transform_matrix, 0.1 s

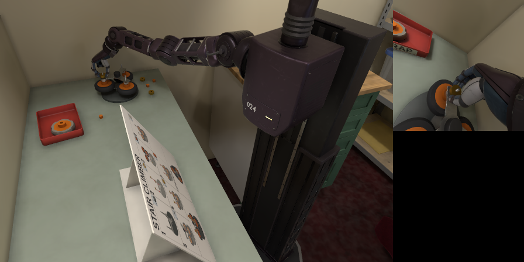R 268 -756 107, 0 1 -100, 74 -68 -1, 22, tips 13 22 105, 20 55 106, 5 56 105, -9 34 55, -18 33 50. Base. Camera 629 371 746, -47 -60 -65, -80 61 2
matrix: 0.678 0.735 0.000 0.268 0.735 -0.678 0.011 -0.756 0.008 -0.008 -1.000 0.107; gripper: 0.022; thumb: 0.013 0.022 0.105; index: 0.020 0.055 0.106; middle: 0.005 0.056 0.105; ring: -0.009 0.034 0.055; little: -0.018 0.033 0.050
base: 0.000 0.000 0.000

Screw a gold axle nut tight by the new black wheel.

matrix: 0.671 0.741 0.001 0.268 0.741 -0.671 0.004 -0.757 0.004 -0.002 -1.000 0.107; gripper: 0.005; thumb: 0.014 0.040 0.099; index: 0.019 0.047 0.103; middle: 0.005 0.050 0.102; ring: -0.009 0.034 0.052; little: -0.017 0.033 0.048
base: 0.000 0.000 -0.001
